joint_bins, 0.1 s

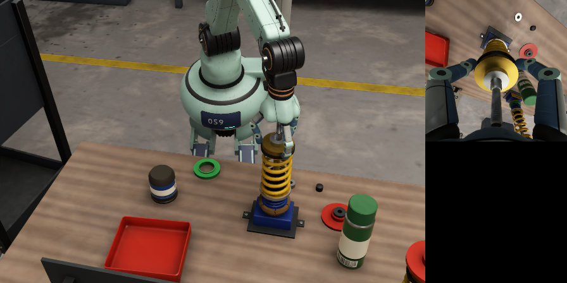R joints -21 19 78 -4 73 -57, 486 185 303, -1 0 -100, 18 98 0, 77, tips 0 -46 147, 39 23 147, -42 24 146. Torso joints 166. Base. Camera 1410 129 1097, -75 -9 -65, -8 100 -4

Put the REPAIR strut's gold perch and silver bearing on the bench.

128 128 128 128 128 128 107 128 129 128 127 128 128 129 128 128 128 128 128 128
